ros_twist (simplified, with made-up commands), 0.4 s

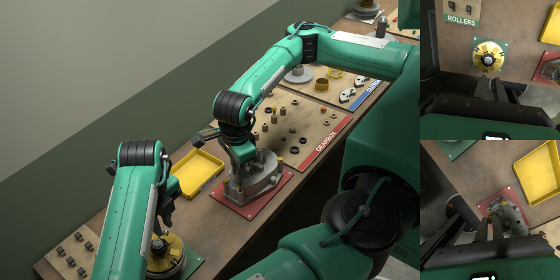R 428 109 132, 0 0 -100, 93 -37 0, 12. L 438 359 175, 0 0 -100, -1 -100 0, 19. Base. Camera -32 628 880, 54 -51 -67, -75 -66 -10

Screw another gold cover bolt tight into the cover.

right_twist: {linear: {x: 0.000, y: 0.001, z: -0.017}, angular: {x: 0.00, y: 0.00, z: 0.00}}
right_gripper: {position: 0.000}
left_twist: {linear: {x: 0.000, y: 0.000, z: 0.000}, angular: {x: 0.00, y: 0.00, z: 0.00}}
left_gripper: {position: 0.019}
cmd_vel: {linear: {x: 0.000, y: 0.000}, angular: {z: 0.000}}
